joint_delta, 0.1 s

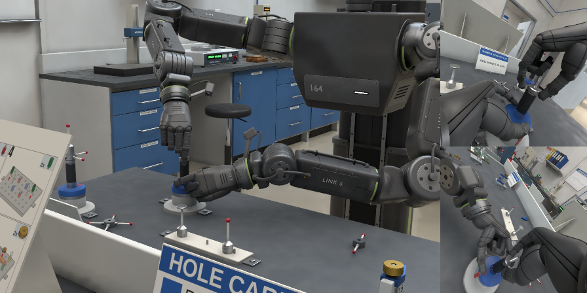R joints 111 54 -124 114 83 -33 18, 502 -159 111, 0 0 -100, 71 70 0, 14, tips 12 20 105, 14 56 105, 6 38 60, -8 34 54, -18 34 48. L joints 30 11 -52 93 38 -31 65, 499 -152 55, -11 -91 -41, -99 13 -2, 23, tips 18 -16 105, 17 -64 105, 5 -38 53, -8 -36 48, -18 -35 43. Torso joints 692. Base. Camera 1348 604 416, -76 -60 -24, -62 78 1

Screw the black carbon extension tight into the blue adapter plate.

R499499500496505500495494t487506500i512495500m500500500r500500500l500500500 L502496495487503495499485t495493499i496507499m500500501r500500500l500500500 B500500500
